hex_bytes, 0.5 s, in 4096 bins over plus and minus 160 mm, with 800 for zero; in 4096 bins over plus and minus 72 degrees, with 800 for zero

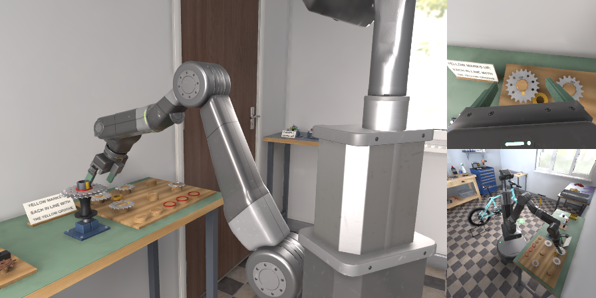R -414 313 1036, -53 82 21, 37 0 93, 103. Base. Camera 381, 0 19 98, 100 0 0

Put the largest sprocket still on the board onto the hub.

7C18188778018087F9105800800800
